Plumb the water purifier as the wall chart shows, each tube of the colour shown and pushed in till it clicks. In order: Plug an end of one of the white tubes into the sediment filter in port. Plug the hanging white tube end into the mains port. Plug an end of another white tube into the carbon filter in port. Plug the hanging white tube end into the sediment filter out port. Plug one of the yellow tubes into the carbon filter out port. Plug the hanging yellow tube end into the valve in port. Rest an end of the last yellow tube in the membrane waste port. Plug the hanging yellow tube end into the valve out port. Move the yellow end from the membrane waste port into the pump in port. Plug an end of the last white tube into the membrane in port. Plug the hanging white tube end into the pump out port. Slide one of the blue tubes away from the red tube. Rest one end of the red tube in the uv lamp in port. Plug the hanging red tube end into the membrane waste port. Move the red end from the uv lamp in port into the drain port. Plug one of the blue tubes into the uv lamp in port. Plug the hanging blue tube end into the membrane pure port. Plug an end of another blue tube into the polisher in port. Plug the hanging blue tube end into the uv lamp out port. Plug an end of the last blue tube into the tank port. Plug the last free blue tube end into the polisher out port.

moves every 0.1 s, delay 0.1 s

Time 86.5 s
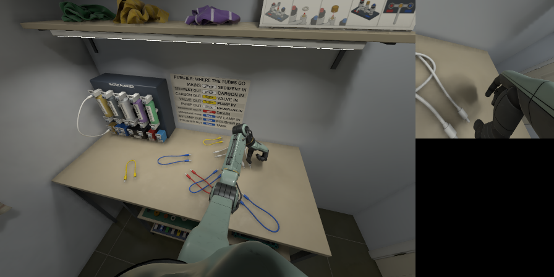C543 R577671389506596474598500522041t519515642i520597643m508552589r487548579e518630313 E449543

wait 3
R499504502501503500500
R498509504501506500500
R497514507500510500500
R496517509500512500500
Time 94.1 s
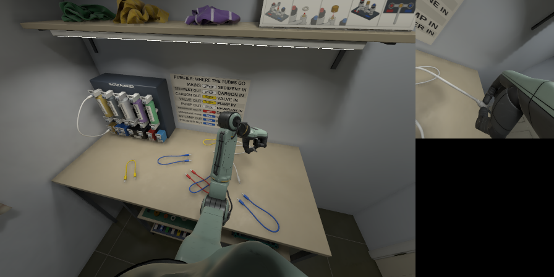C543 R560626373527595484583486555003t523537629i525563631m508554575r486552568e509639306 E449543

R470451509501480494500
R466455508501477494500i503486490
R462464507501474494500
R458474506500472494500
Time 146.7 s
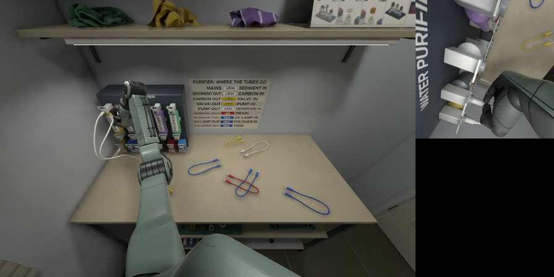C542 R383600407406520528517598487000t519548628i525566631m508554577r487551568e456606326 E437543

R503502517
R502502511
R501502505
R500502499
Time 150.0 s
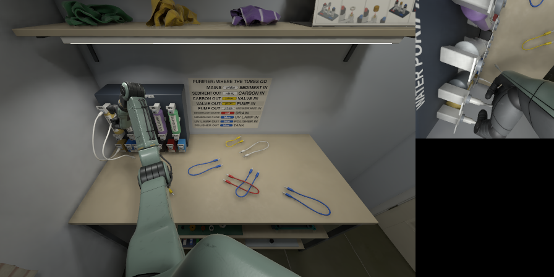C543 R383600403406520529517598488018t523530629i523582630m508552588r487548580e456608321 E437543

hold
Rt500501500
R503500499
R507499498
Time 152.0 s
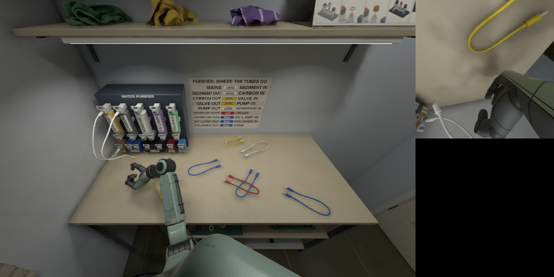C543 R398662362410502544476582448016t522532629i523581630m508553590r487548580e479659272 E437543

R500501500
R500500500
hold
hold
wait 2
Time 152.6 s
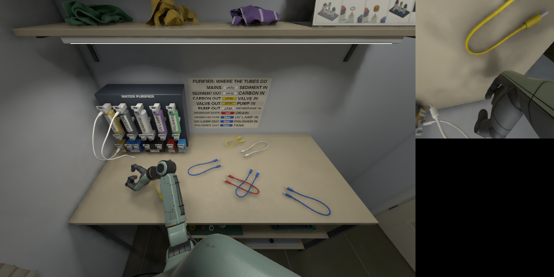C543 R398662361410502544476581447016t522532629i523581630m508553590r487548580e480659271 E437543

hold
R500500506498500501500
R499501515496501503500
R499502528493501505500
R498502537490501506500
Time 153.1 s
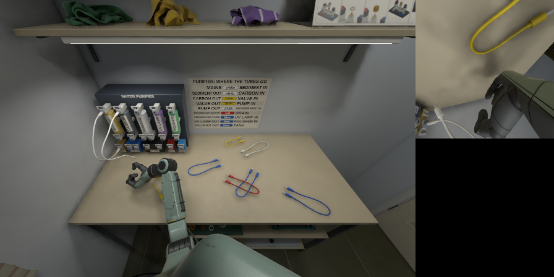C543 R398663366410501544473578444016t522532629i523582630m508553590r487548580e479658274 E437543

R498502540489501506500
R499502539490501506500
R499502530492501505500
R499501519495502503500
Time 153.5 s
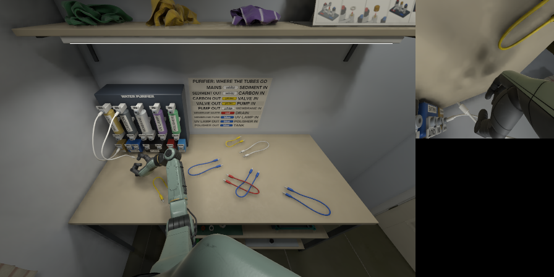C543 R397664383411499545466565433016t522532629i523581630m508553590r487548580e478649290 E437543

R500500509497501501500
hold
hold
hold
hold
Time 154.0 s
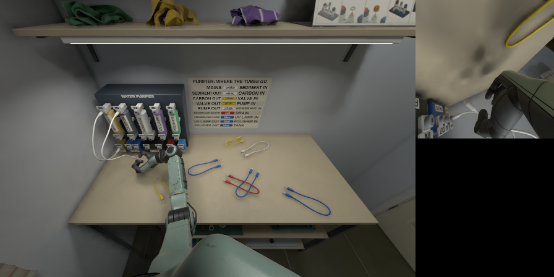C543 R397664387411500546464562430016t522532629i523581630m508553590r487548580e477646296 E437543

hold
R499500500
hold
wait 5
R497502503500500498500
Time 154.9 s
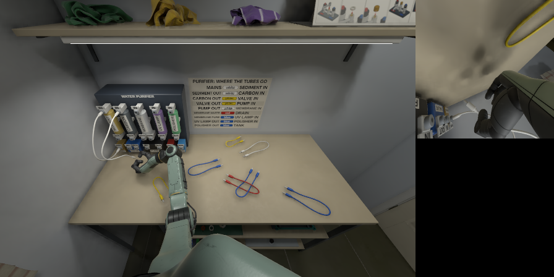C543 R397664387411500546464562430016t522532629i523581630m508553590r487548580e477646296 E437543

R492505507500499496500
R487507512499497495500
R483509514499496494500
R482505512499497494500
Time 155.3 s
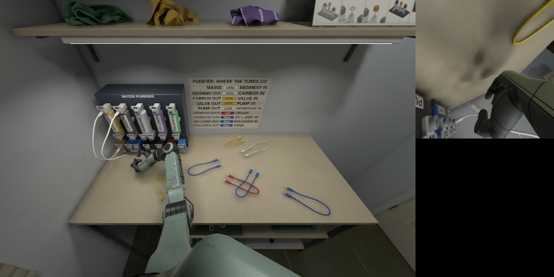C543 R391667391410506542471564429016t522532629i523581630m508553590r487548580e473639304 E437543

R484502507
R488500504500500498500
R492499502
hold
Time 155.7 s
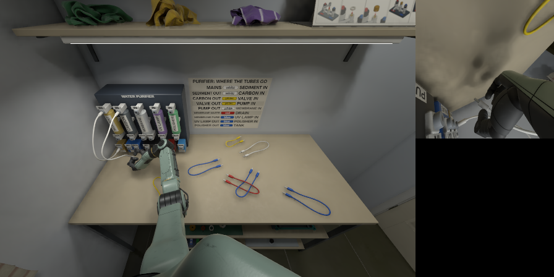C543 R386668394409509541474565428016t522532629i523581630m508553590r487548580e470634307 E437543

hold
R500500500
hold
Rt500501500i500498500
Rt500504500i501495500
hold
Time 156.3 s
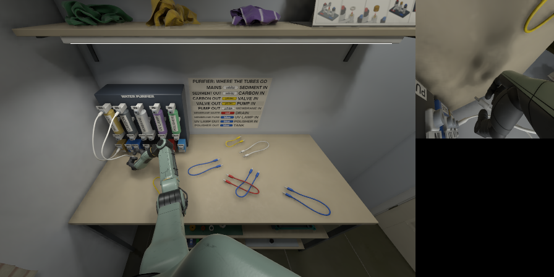C543 R386668394409510541474565428016t522532629i523581630m508553590r487548580e469633308 E437543

Rt500503500i501495500
Rt500502500i500495500
Rt500502500i500495500
Rt500502500i500495500
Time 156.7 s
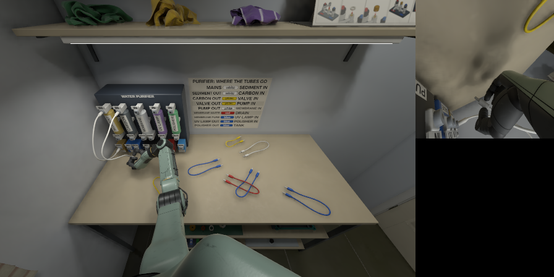C543 R386668394409510541474565428009t523536629i524575631m508553590r487548580e469633308 E437543

Rt500503500i501495500
Rt500503500i501495500
Rt500503500i501495500
Rt501508496i502491495m500500498r500500498
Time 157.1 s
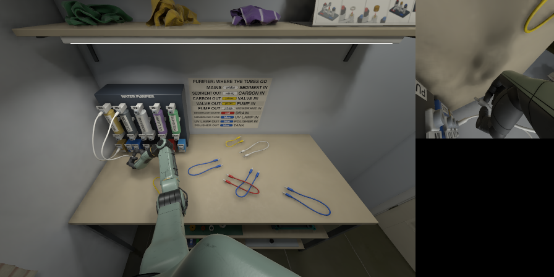C543 R386668394409510541474565428003t523539629i525569631m508553590r487548580e469633308 E437543

Rt502519489i503482488m500500496r500500496
Rt504527482i505476481
Rt504525484i504477483m501500496r500500496
Rt505526485i505475483m501500496r500500497
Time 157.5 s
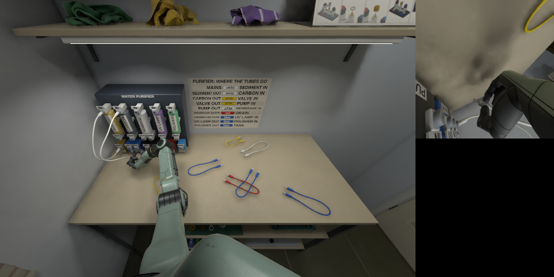C543 R386668394409510541474565428000t522542627i526566629m508553586r487548577e469633308 E437543

Rm500500496r500500497
Rm500500496r500501497
hold
Rm500500496r500501497
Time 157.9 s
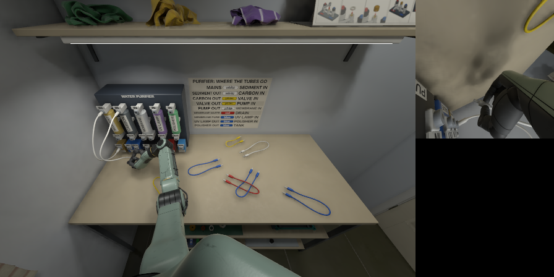C543 R386668394409510541474565428000t521542628i525567630m508553581r487549572e469633308 E437543

hold
Rt506526484m500501497r500501497
hold
hold
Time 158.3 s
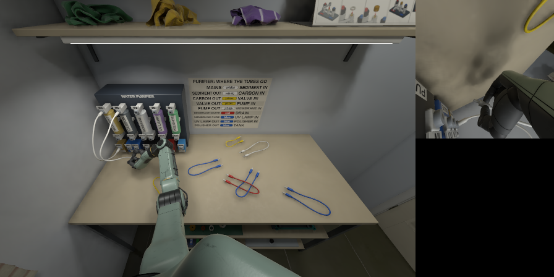C543 R386668394409510541474565428000t521542628i525567630m508553577r487550569e469633308 E437543

R494497498504500500500r500502499
R487494496508500499500
R477488494514501498500
R468483494521500498500
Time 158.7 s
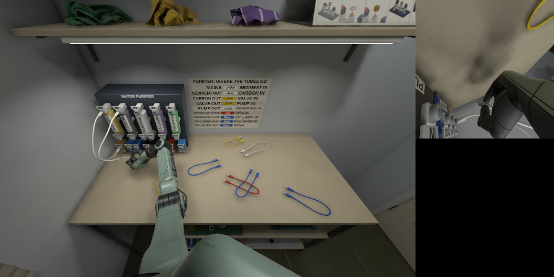C543 R383666393409508542475569432000t521542628i525567630m508554576r487552568e468635306 E437543

R466480496525499498500
R468477501526499497500
R472478506526498496500
R477479510526497496500
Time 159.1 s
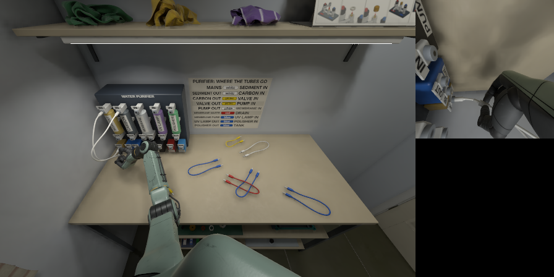C543 R369657392409497541478589460000t521542628i525567630m508554576r487552567e462639299 E437543

R484483513522498497500
R490487515516498498500
R495492513509499499500
R499497510504500499500
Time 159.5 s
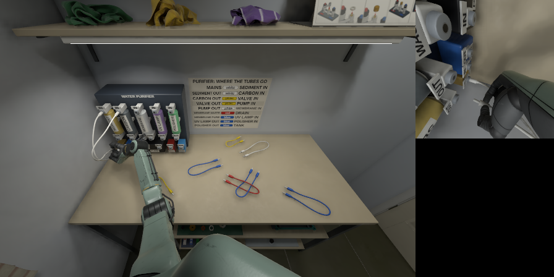C543 R361649397407488535484598490000t522542628i525567630m508554576r487552567e457636300 E437543

hold
hold
hold
hold
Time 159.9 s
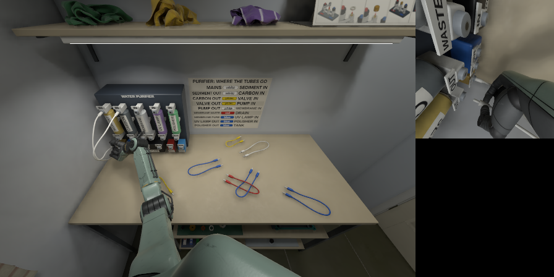C543 R361648399407488534485599494000t522542628i525567630m508554576r487552567e456634302 E437543

hold
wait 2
R499500506
R499500512
R500499513
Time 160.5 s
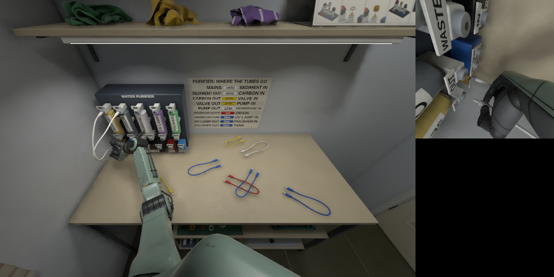C543 R360648401407488534485599494000t522542628i525567630m508554576r487552567e456632304 E437543

R500499512
R500500508
R500499505
R500500502
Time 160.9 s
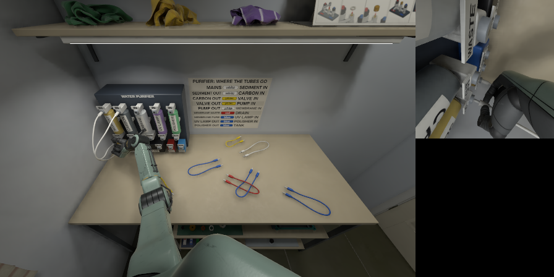C543 R360648406407488534485599494000t521542628i525567630m508554576r487552567e455628307 E437543

hold
hold
hold
hold
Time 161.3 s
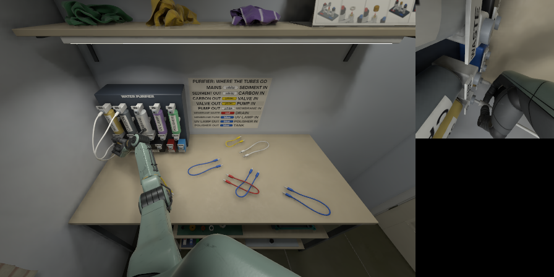C543 R360648406407488534485599494000t521542628i525566630m508554576r487552567e455628307 E437543

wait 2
R500501500500503501500
R502501500500506501500t507526484i506475481
R502502500500507501500
R503502500500507501500
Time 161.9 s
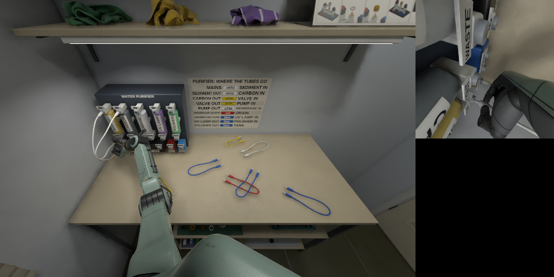C543 R361648406409487538484599495000t522542628i525566630m508554576r487552567e455630305 E437543

R503502502
R503501504
R503500507
R503500508
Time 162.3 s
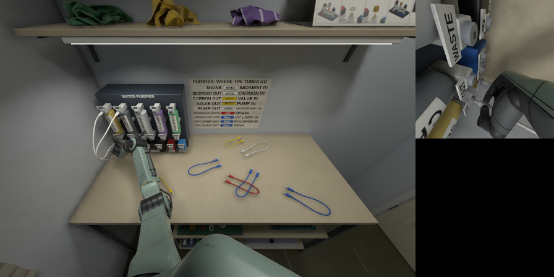C543 R361648407411486543483598496000t522542628i525566630m508554576r487552567e455632304 E437543

R502499511
R502499514
R502498516
R501496520t505526484
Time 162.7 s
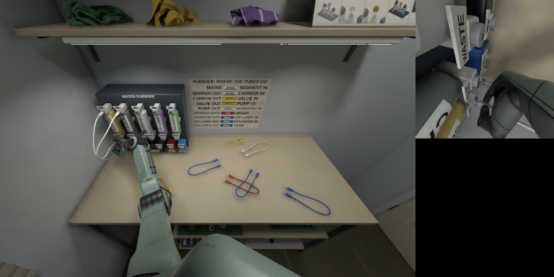C543 R361648409411487543483598495000t522542628i525567630m508554576r487552567e455630306 E437543

R502494519
R502492516
R502491512
R501491510
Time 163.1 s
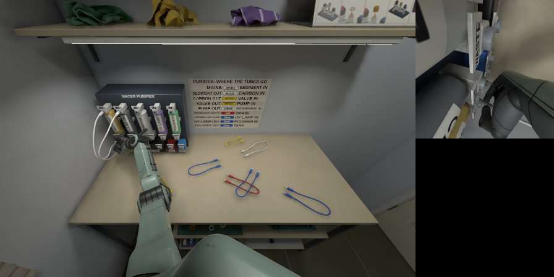C543 R362648412411487544483598494000t519543627i525567631m508554576r487552567e455627308 E437543

hold
hold
R500494506
R500496502
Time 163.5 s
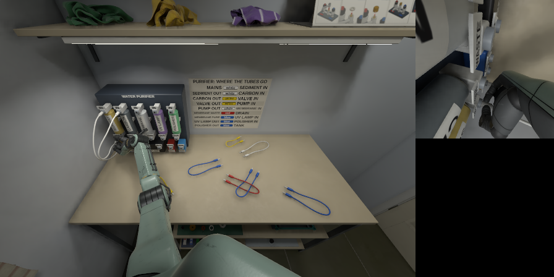C543 R362648412411488544483598494000t519543627i525568631m508554576r487552567e455627308 E437543

R499499499
R499501496
R498501496
R498501496
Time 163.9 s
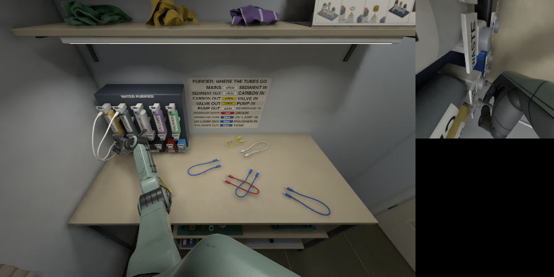C543 R361648410411486544483598495000t520542628i525567631m508554576r487552567e455629306 E437543

hold
hold
R500500499 B500500500
hold
hold
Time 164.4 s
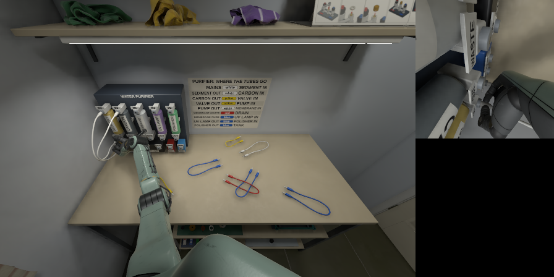C543 R361648410411486543483598496000t521542628i525567631m508554576r487552567e455629306 E437543

hold
R500500500500500500500
hold
hold
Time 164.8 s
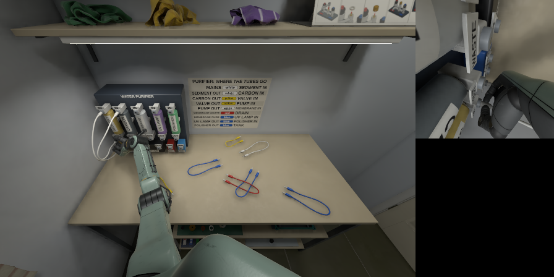C543 R361648410411486543483598496000t521542628i525567631m508554576r487552567e455629306 E437543

hold
R500500499t503519489i504481488
R499500498t501506497i501494497
R498501497t500499500i500499500
Ri500501500
R498500497t501500500
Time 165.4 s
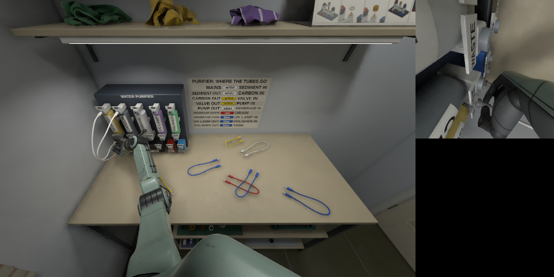C543 R361648410411486543483598496002t520540628i524568631m508554576r487552567e454629306 E437543

Rt500500499i500501500
Rt500498499i500503499
Rt500494500i499509499m500499504r500498504
Rt500492502i498510500m500500507r500499506
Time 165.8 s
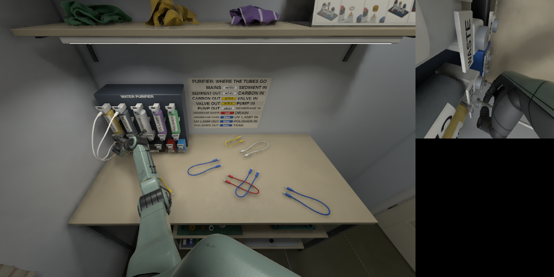C543 R361648409411486543483598496004t521539628i525570631m508554576r487552567e454629306 E437543

Rt501494501i499506500m500500507r500499506
Rt501500500i500501500m500500507r500499506
Rt501503500m500499506r500498505
R501500500r500498505
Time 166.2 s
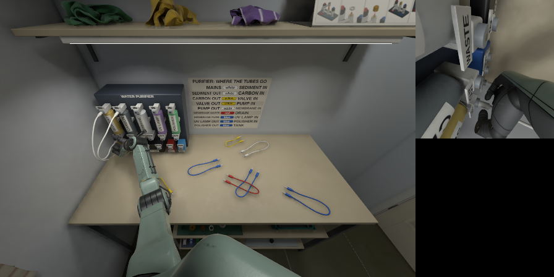C543 R360649409411486543483598496015t522532629i523578630m508553585r487550575e454630306 E437543

R505501499m500500502
R510502496501500499500t500501500m500500501
R517505488504498496500
R523508479507494491500
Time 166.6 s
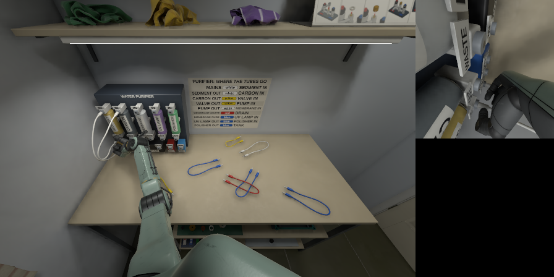C543 R363649408411487543484599496011t522535629i523578630m508553589r487548580e456631304 E437543

R524511468510491485500
R523513460514488480500
R522515455516487477500
R522514453516487477500
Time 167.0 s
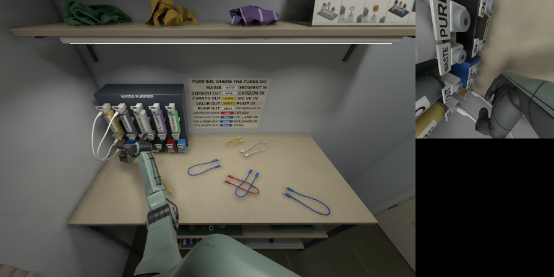C543 R373655395405502531505599511011t522535629i524578630m508552589r487548580e462643294 E437543

R522514452516486476500
R522514451516486476500
R522513450516486476500
R522513450516486476500
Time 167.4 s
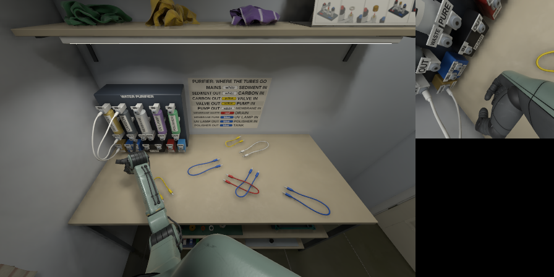C543 R385663370407535515538583541011t522535629i524578630m508552589r487548580e467655275 E437543

R521512452516487477500
R520511456514488479500
R515509466510490485500
R508506478506494490500
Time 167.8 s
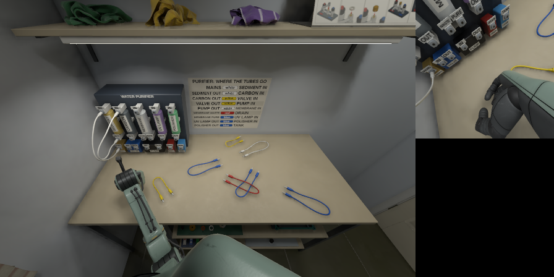C543 R394668352420559510551559563011t522535629i524578630m508552589r487548580e471660263 E437543

R503503490503497495500
hold
R500501500
hold
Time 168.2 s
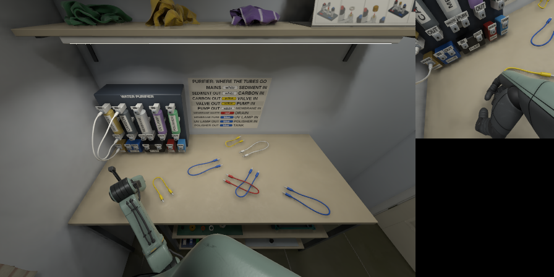C543 R396670346425565509552550569011t522535629i524578630m508552589r487548580e473662258 E437543

hold
hold
R500498500
R500492500e499492501
R500485500e500484500
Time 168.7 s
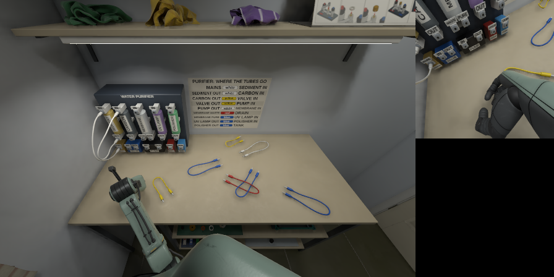C543 R396670346425565509552550569011t522535629i524578630m508552589r487548580e473662258 E437543

R500479500e500479500
R500476499e499478502
R500474500e498478502
R500477500e499479501
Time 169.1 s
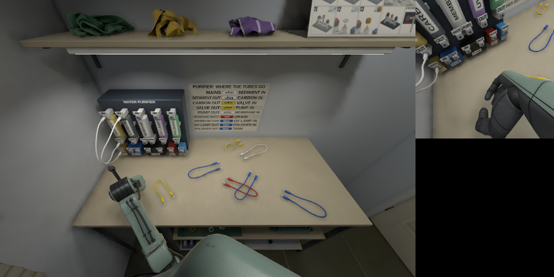C543 R396669346425565509552550569011t522535629i524578630m508552589r487548580e472662259 E437543

R500480500e500480500
R500481500e500480500
R500480500e499480501
R500481500e499480500
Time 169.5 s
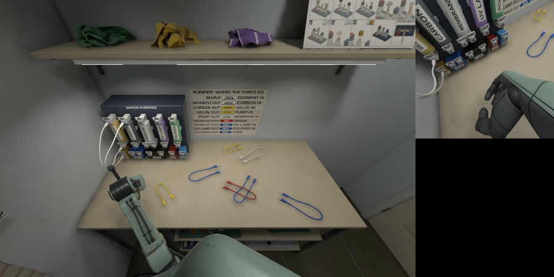C543 R396669346425565509552550569011t522535629i524578630m508552589r487548580e472663259 E437543

R500480500e500480500
R500480500e500480500
R500481500e500480500
R500486500e501481498
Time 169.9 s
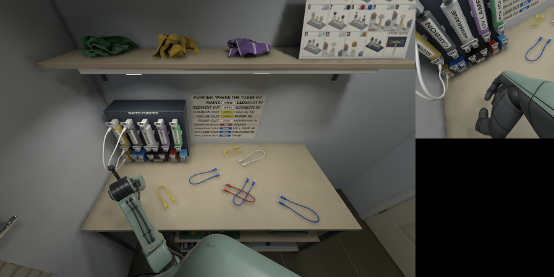C543 R396668346425565509552550569011t522535629i524578630m508552589r487548580e472663259 E437543

R500492500e502486498
hold
hold
hold
